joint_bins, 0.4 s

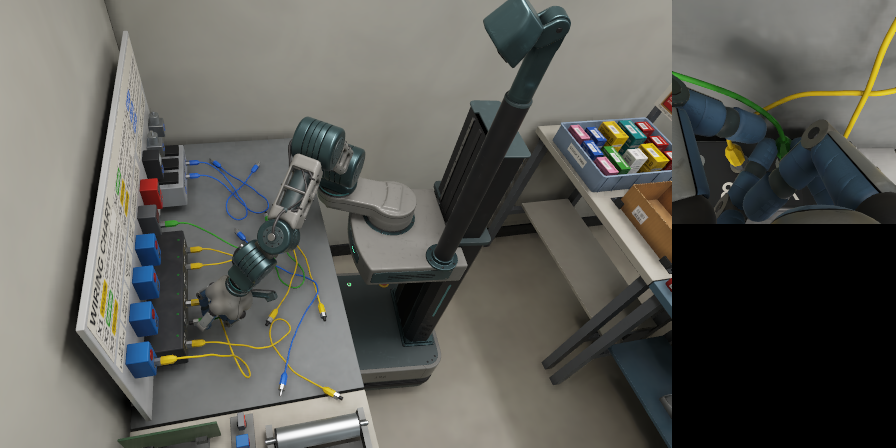R joints 18 -78 34 99 25 31 -4, 556 294 883, 42 2 -91, 59 75 30, 32, tips 0 -31 128, -24 0 98, 0 20 154, -22 0 155. Torso joints 570. Base. Camera 414 835 1916, -15 -62 -77, -99 12 10

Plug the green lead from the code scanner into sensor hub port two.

126 132 131 123 128 129 130 28 128 128 128 128 128 128 128 128 128 128 128 128 128 128 128 128
